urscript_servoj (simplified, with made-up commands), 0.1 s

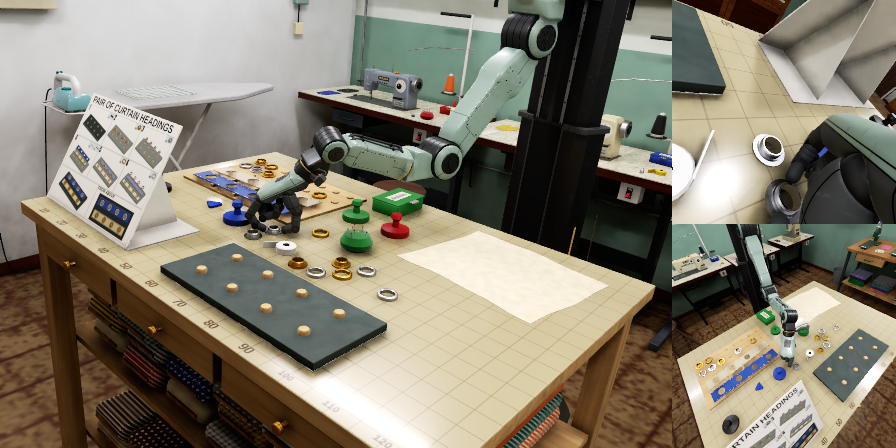R joints -2 33 73 -21 -76 34, 785 -35 -1, 0 0 -100, 84 -55 0, 22, tips 22 28 129, 23 84 130, 8 54 76, -13 52 68. Torso joints 652. Base. Camera 1356 1239 595, -47 -80 -37, -87 48 7
servoj([-0.0283, 0.5790, 1.2805, -0.3648, -1.3201, 0.5993])
rq_move(207)
set_thumb([0.022, 0.028, 0.129])
set_index([0.023, 0.084, 0.130])
set_middle([0.008, 0.054, 0.076])
set_ring([-0.013, 0.052, 0.068])
set_torso([0.652])
set_base([0.000, 0.000, 0.0000])

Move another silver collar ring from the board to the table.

servoj([-0.0282, 0.5801, 1.2820, -0.3639, -1.3248, 0.5966])
rq_move(205)
set_thumb([0.022, 0.027, 0.129])
set_index([0.023, 0.085, 0.130])
